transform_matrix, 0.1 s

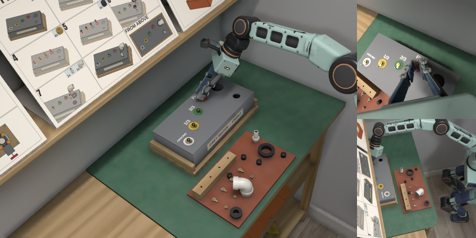R 754 198 923, 24 48 -85, 90 -44 0, 17. Base. Camera -160 704 1871, 64 -28 -71, -49 -87 -10
matrix: 0.370 0.899 0.236 0.754 0.760 -0.439 0.479 0.198 0.534 0.002 -0.845 0.923; gripper: 0.017
base: 0.000 0.000 0.000

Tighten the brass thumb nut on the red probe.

matrix: 0.435 0.857 0.277 0.754 0.725 -0.516 0.457 0.198 0.534 0.002 -0.845 0.922; gripper: 0.000
